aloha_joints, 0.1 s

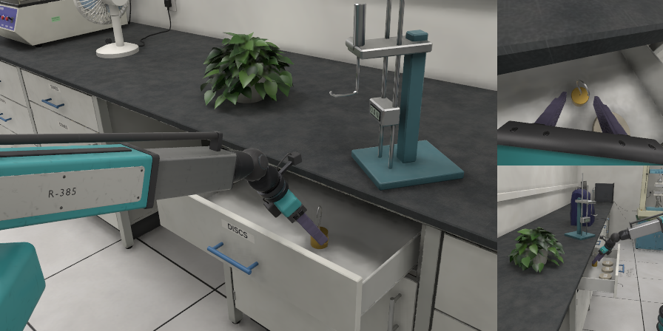R joints 40 70 197 -25 -42 -136, 617 -578 45, 19 -54 -82, -94 -34 0, 67. Torso joints 587. Camera -469 -459 792, 89 3 -45, 0 -100 -6
[0.701, 1.224, 0.197, -0.441, -0.734, -2.365, 0.52, 0.587]

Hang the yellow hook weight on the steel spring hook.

[0.710, 1.206, 0.212, -0.443, -0.713, -2.365, 0.52, 0.587]
